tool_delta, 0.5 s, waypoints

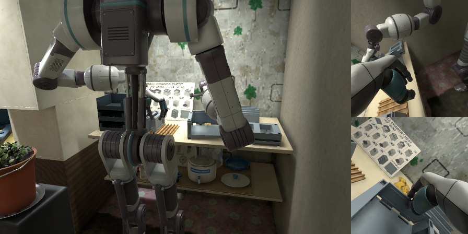R 195 380 1480, 18 95 24, 2 -24 97, 0, tips 22 51 152, 30 70 155, 5 70 155. L -118 355 1296, 2 100 0, -99 2 14, 27, tips 21 -34 153, 30 -81 154, 6 -82 154. Base. Camera 1253, -1 27 96, 100 3 0

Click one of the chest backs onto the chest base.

R500498503508500501500t501522491i499482493m501489495 L500500500500500500501t500500500i500499500m500500500 B500500500
